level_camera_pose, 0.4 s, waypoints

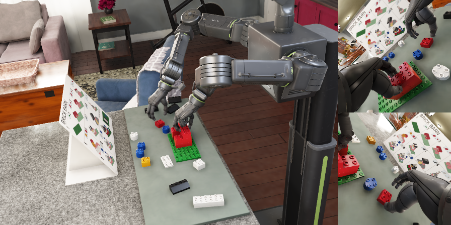R -117 788 1353, 0 100 0, -85 0 -53, 44, tips 13 11 104, 20 68 105, 5 68 105, -9 34 55, -18 32 50. L -11 777 1222, 0 100 0, 98 1 20, 25, tips 11 -21 104, 19 -59 105, 5 -59 104, -8 -36 47, -18 -35 43. Base. Camera 853, -5 50 87, 100 9 0
R471697588500600500415500447044t500500500i500500500m500500500r500500500l500500500 L497694555500600500598501520025t500500500i500500500m500500500r500500500l500500500 B500500500

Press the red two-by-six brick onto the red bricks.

Rl501500500 L497693555500600500598500520030t500503500i500497500m500497500
